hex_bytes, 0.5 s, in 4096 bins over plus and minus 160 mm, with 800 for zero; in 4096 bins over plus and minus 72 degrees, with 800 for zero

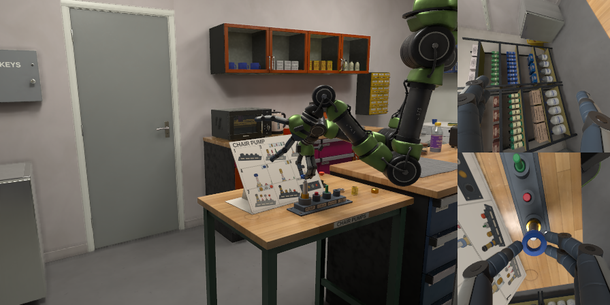R 325 371 1400, 0 100 0, 39 0 -92, 31, tips 0 -25 145, 12 24 146, -12 23 146. L 128 170 1139, -92 34 19, 34 94 -6, 126, tips 0 75 145, 12 -74 147, -12 -74 147. Base. Camera 537, 0 19 98, 100 2 0

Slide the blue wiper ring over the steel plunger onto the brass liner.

7F980188A800800800DEF800800800800800800800800800800800800800800800000800800800800800800800800800800800800
